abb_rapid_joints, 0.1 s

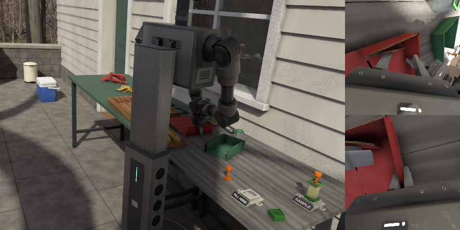R joints 23 -2 -69 80 -12 -81 97, 416 77 20, 36 2 -93, -26 -96 -12, 9. L joints 59 29 -94 74 -48 12 92, 486 121 65, -15 -57 -81, -57 -61 54, 56. Torso joints 922. Base. Camera -1098 -1022 724, 71 63 -31, 68 -72 9
T_ROB_R: MoveAbsJ [23.3,-2.3,-69.4,79.9,-11.5,-81.4,97.4], vmax, fine, tool0;
T_ROB_R: g_MoveTo 8.9;
T_ROB_L: MoveAbsJ [59.4,28.8,-93.7,74.2,-48.4,12.2,92.1], vmax, fine, tool0;
T_ROB_L: g_MoveTo 56.0;
Set_torso [921.8];
Set_base [0.0,0.0,0.0];

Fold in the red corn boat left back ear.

T_ROB_R: MoveAbsJ [23.3,-2.4,-69.3,79.7,-11.6,-81.4,97.3], vmax, fine, tool0;
T_ROB_R: g_MoveTo 0.0;
T_ROB_L: MoveAbsJ [59.4,31.7,-91.9,73.9,-50.1,15.2,94.9], vmax, fine, tool0;
